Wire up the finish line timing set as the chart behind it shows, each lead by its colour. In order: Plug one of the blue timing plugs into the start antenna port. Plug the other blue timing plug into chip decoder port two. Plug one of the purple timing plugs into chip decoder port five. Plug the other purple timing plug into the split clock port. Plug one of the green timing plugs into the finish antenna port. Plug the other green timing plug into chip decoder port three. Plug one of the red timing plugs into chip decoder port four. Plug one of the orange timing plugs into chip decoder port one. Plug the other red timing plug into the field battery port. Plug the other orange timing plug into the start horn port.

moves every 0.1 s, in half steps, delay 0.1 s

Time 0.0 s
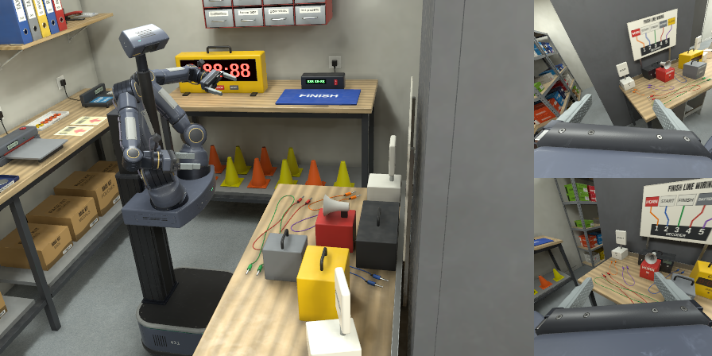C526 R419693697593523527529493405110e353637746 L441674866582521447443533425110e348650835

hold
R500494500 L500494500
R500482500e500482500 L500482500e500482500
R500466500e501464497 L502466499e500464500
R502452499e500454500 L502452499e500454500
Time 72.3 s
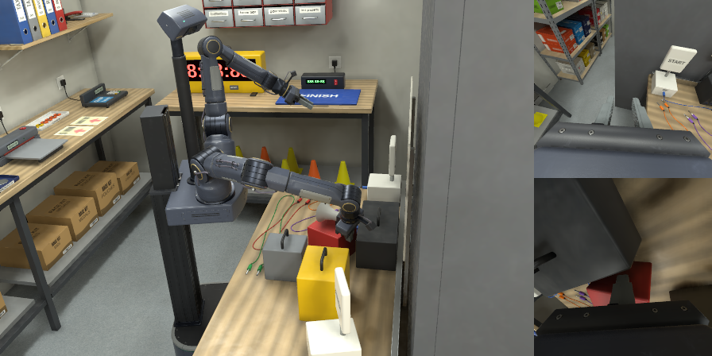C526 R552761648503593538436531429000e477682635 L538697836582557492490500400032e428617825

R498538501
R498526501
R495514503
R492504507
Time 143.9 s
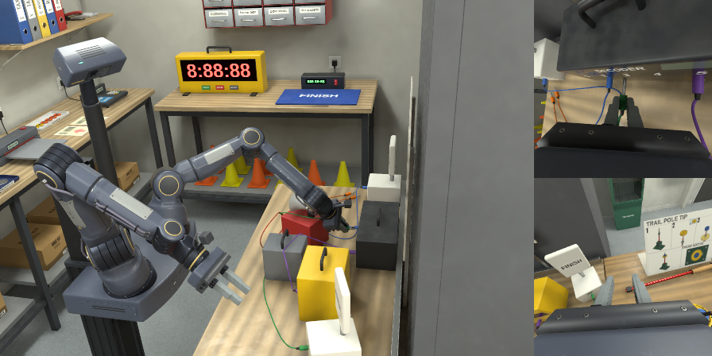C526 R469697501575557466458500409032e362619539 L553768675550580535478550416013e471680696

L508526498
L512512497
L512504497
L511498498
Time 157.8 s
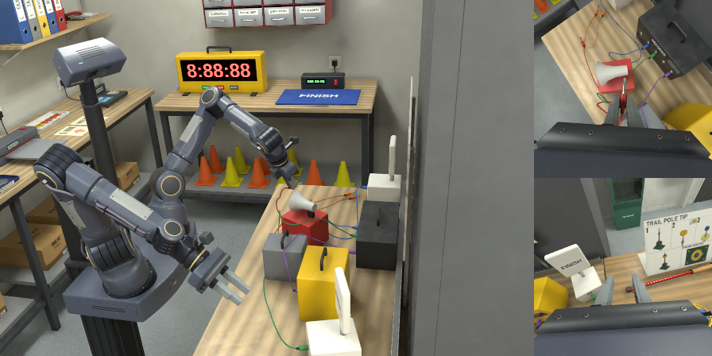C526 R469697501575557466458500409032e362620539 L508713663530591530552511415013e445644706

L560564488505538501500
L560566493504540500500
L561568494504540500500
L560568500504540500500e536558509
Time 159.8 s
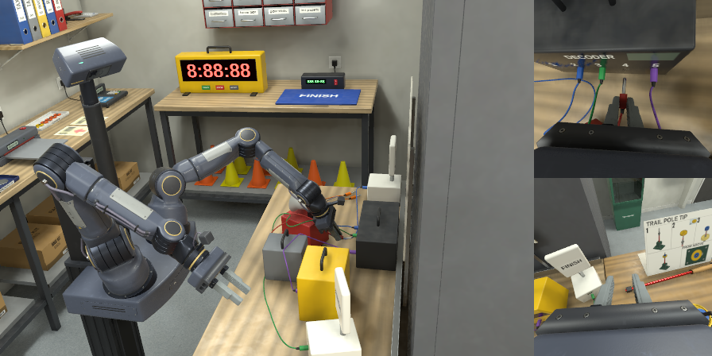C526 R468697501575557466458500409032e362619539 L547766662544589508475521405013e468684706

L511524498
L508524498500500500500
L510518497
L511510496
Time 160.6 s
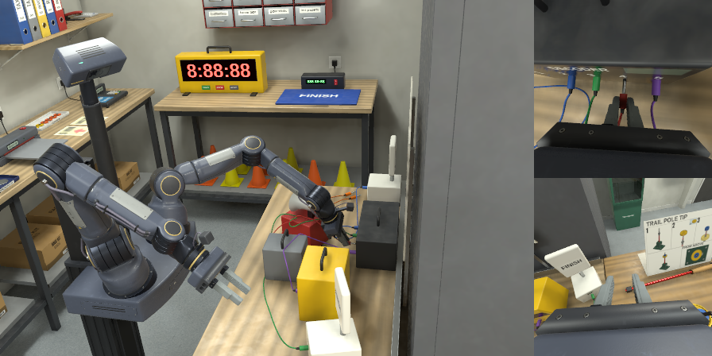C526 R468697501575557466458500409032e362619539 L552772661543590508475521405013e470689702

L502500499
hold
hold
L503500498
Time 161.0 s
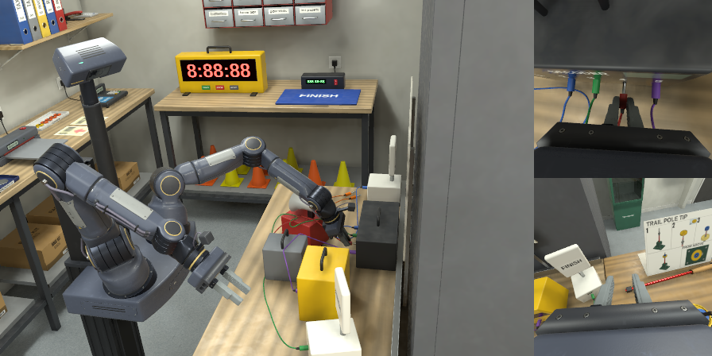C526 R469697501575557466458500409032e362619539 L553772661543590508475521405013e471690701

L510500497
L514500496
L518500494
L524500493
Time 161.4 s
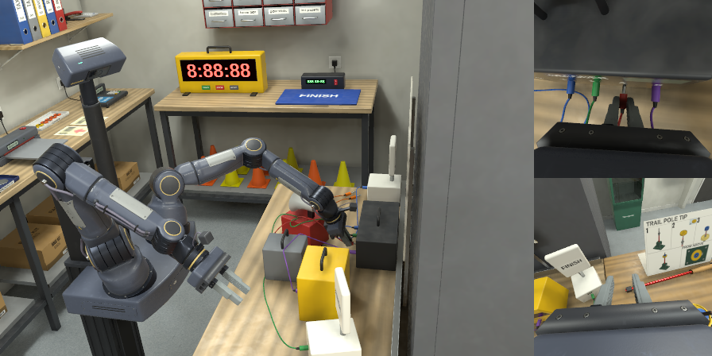C526 R468697501575557466458500409032e362619539 L555772660543590508475521405013e472691699

L522502494
L524500493
L522500494
L516500495
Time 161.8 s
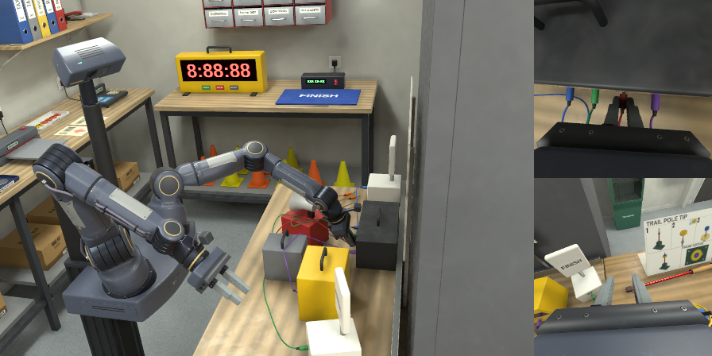C526 R468697501575557466458500409032e362620539 L558772660542590509475521405013e473693696

hold
hold
hold
L502498499
L496498500
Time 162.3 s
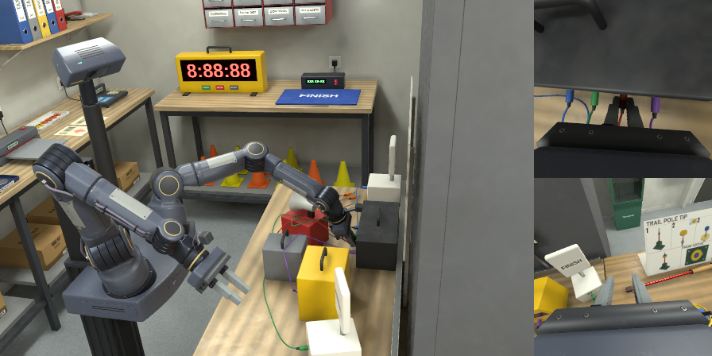C526 R469697501575557466458500409032e362620539 L558772660542590509475521405013e473693696

hold
hold
hold
hold
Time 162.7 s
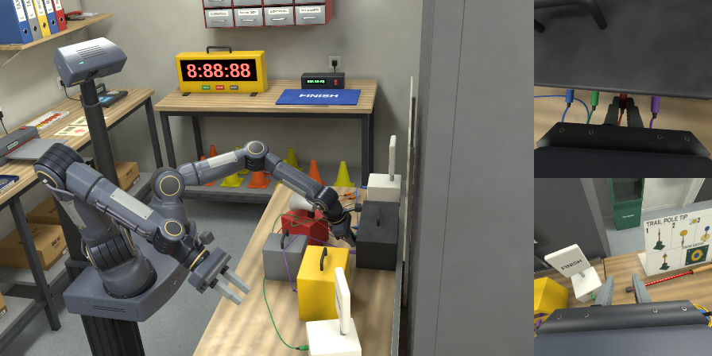C526 R469697501575557466458500409032e362619539 L558772660543590509475521405013e473692697

L496498500500502500510
L496498500500502500508
hold
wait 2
L498496501
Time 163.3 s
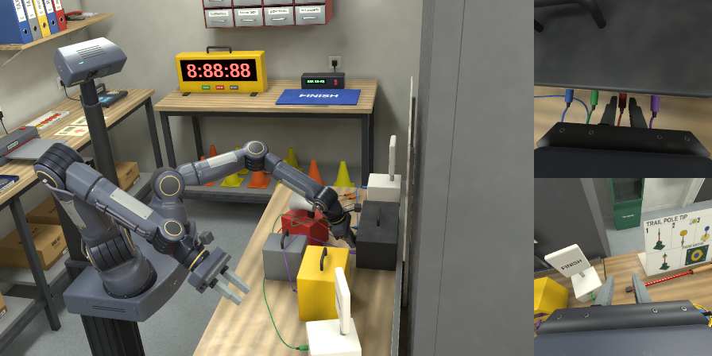C526 R469697501575557466458500409032e362619540 L558772660543590508475521406021e473692697

hold
L496486500
L490476499
L487466498
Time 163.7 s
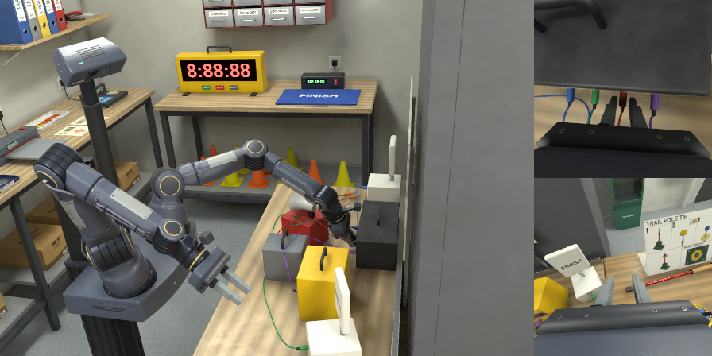C526 R469697501575557466458500409032e362619539 L557769659543590508475521406021e472690698

L485460497
L482446497
L477434497500498500511
L479426496499498498500e485458513
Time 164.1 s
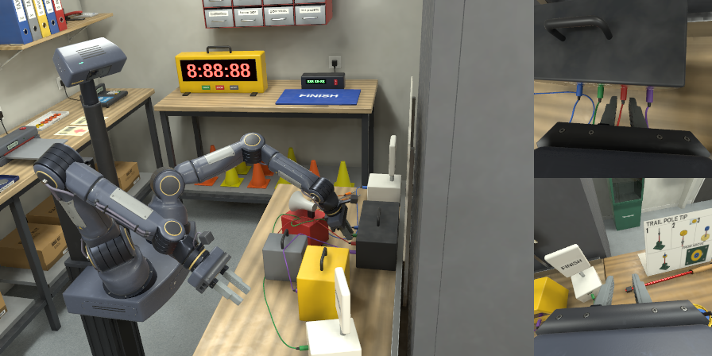C526 R469697501575557466458500409032e362619539 L554759659543590508475521405021e470682700

L485428495498498497500e486466512
L498442492496496493500
L509456488495494487500
L520466484491490480500
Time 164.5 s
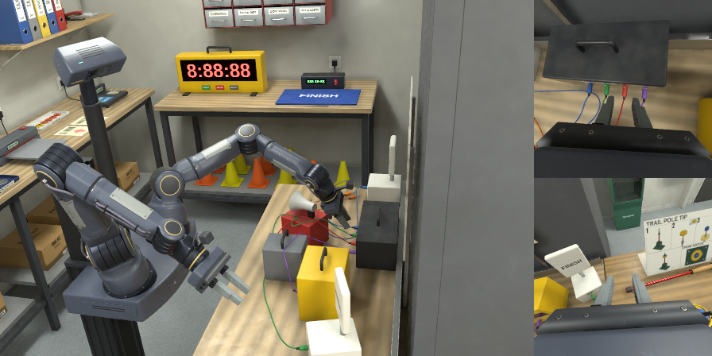C526 R469697501575557466458500409032e362619539 L553747657548587508479520404032e467676702

L529468479489488474500
L534470478489484469500
L535472477490484467500
L535474480493484467500
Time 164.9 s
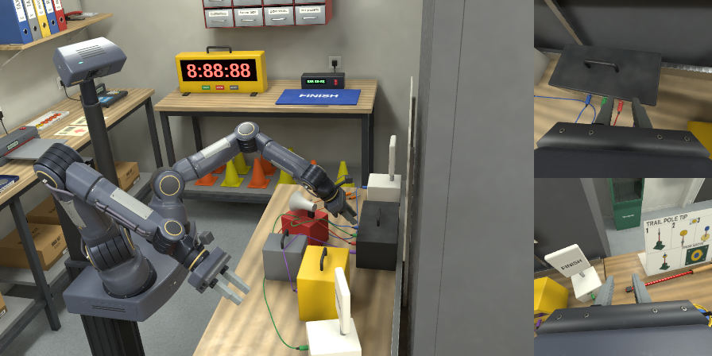C526 R469697501575557466458500409032e362619539 L560741653564576507493515401032e468674700

L533476481494484469500
L527480482495486471500
L522484485496488477500
L516488491499490482500
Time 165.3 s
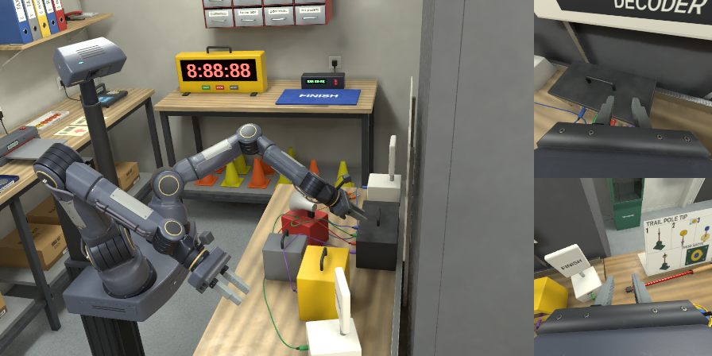C526 R469697501575557466458500409032e362619539 L566737649577563512506512401032e470675696

L514488492498492485500
hold
L502496499500498496500
hold
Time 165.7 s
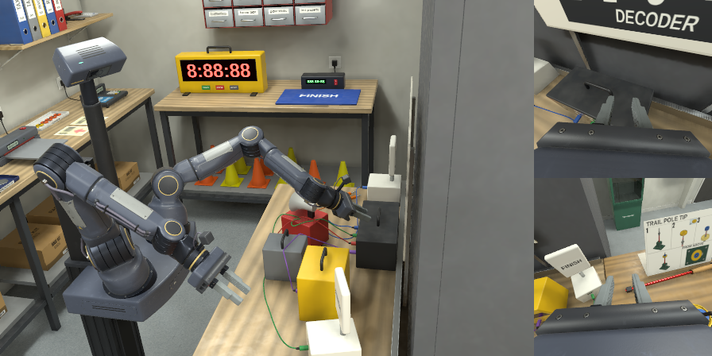C526 R469697501575557466458500409032e362619539 L569736648581557514510510401032e471677694

hold
hold
B499504500
B497512500
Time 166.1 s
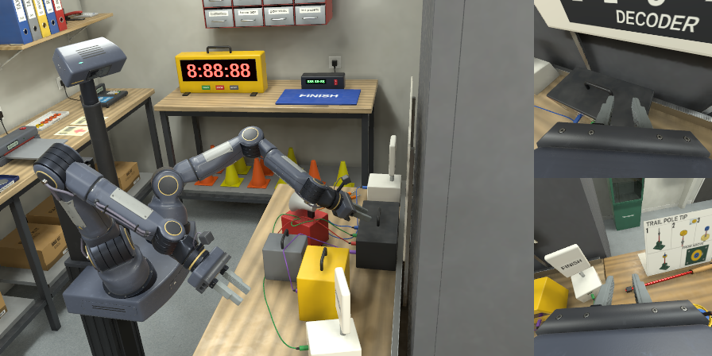C526 R469697501575557466458500409032e362619540 L569736648581557515511511401032e471677694

B495521500
B492529500
B490537500
L498498504 B488545499
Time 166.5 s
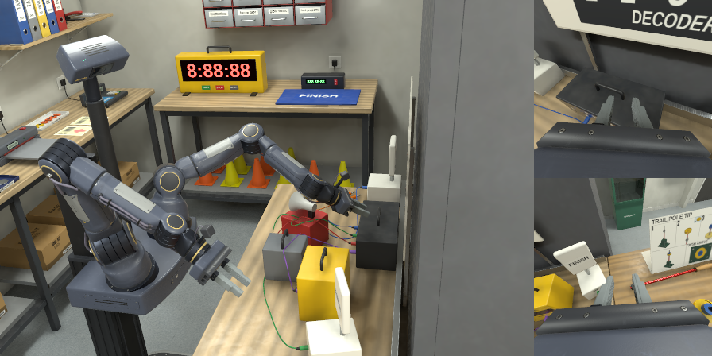C526 R469697513575557466458500409032e362619552 L569736660581557515511511401032e471677706

B487551499
B485556500
B484561500
B483566499
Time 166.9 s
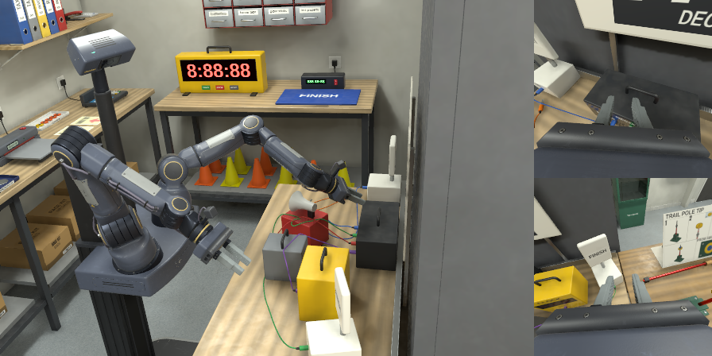C526 R468697537575557466458500409032e362619576 L569735683581557515510511401032e471677730

B482569499
B482569500
B481571500
B482569500
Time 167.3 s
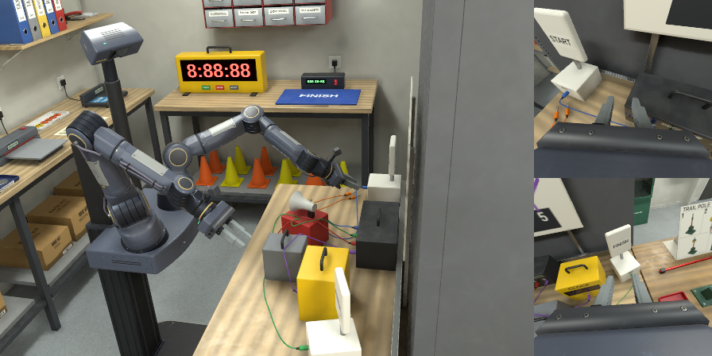C526 R468696567575557466458500409032e362619606 L569736714581557514510510401032e471677760

B482569499
B483565499
B483563500
B485557500
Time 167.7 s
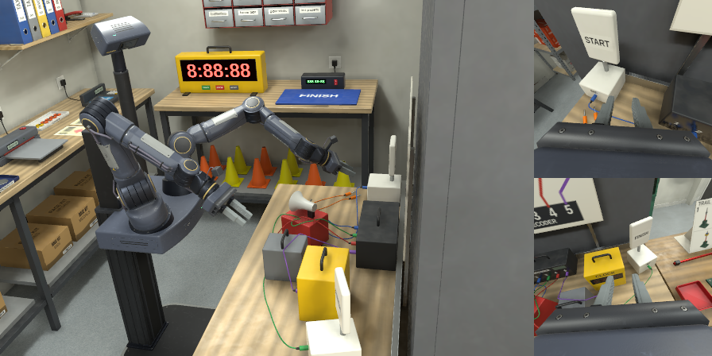C526 R468697596574557465458500409032e362619634 L569736742581557514510510401032e472677789

B487551500
B488546500
B490538500
B492530499
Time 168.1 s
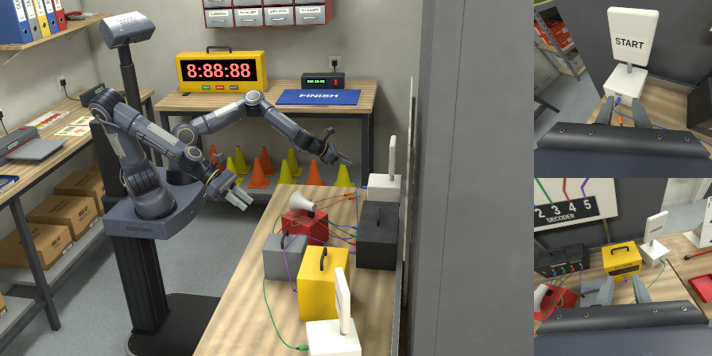C526 R468696616574557465458500409032e362619654 L569736763581557514510510401032e472677809

B494522499
B497513500
hold
hold
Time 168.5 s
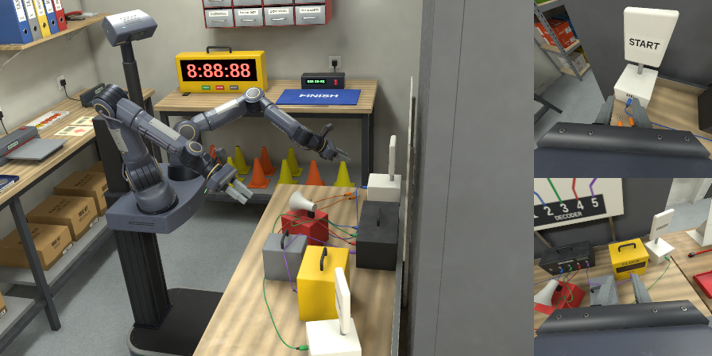C526 R468697623574557465458500409032e362619661 L569736769581557514510510401032e472677815

hold
hold
hold
hold
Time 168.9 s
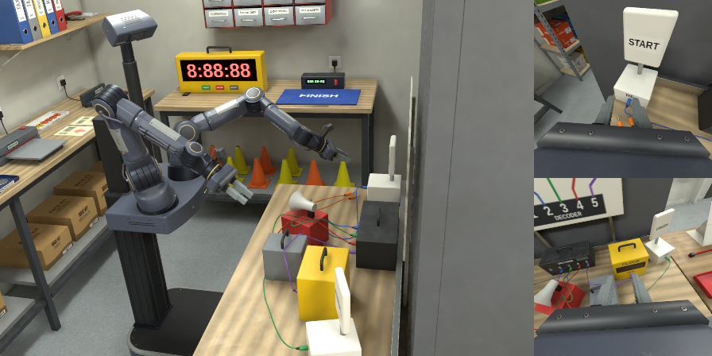C526 R468697622574557465458500409032e362619661 L569736768581557514510510401032e472677815

hold
L491506505499494498500
L482516506496488498500
L473530490496484498500
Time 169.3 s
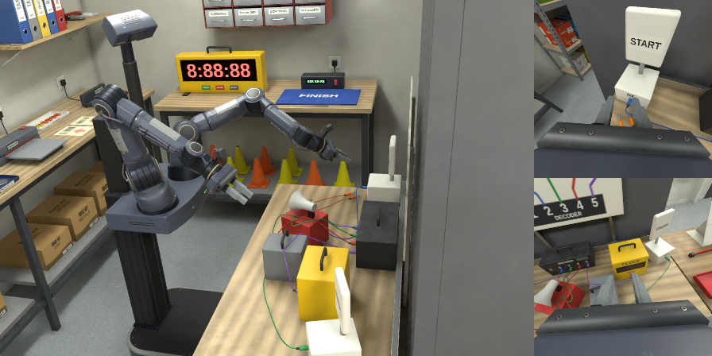C526 R468697622574557465458500409032e362619661 L568737769581556517514509401032e472677815

L469540470495480496500
L461554453494474494500
L460564451493470492500
L464574454493472492500
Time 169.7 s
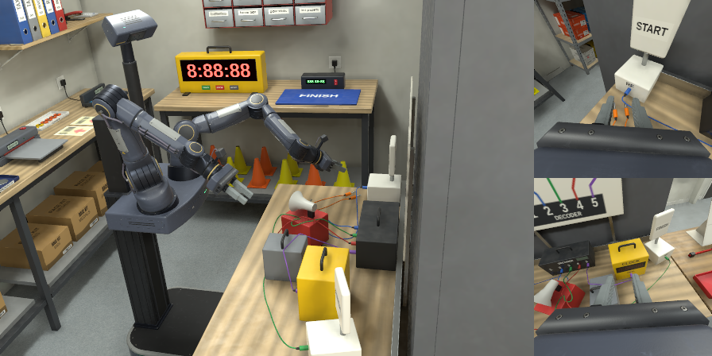C526 R468697622574557465458500409032e362619661 L561748761579554529532504405032e477685805

L473576465494476494500
L483572475495482496500
L496562489498490497500
L504546500499494498500
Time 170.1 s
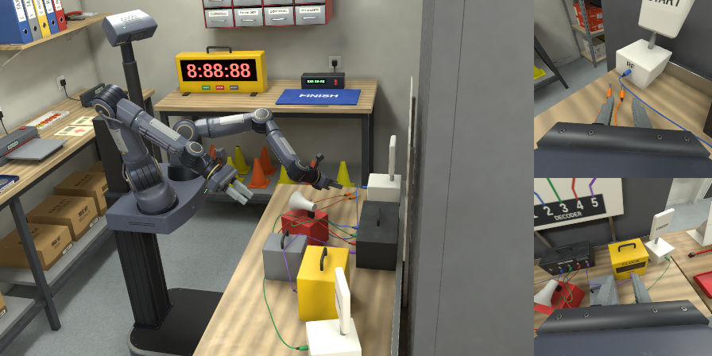C526 R468697622574557465458500409032e362619661 L557763755576553537544500410032e479697795

L504532502500498500500
L504514502
hold
hold
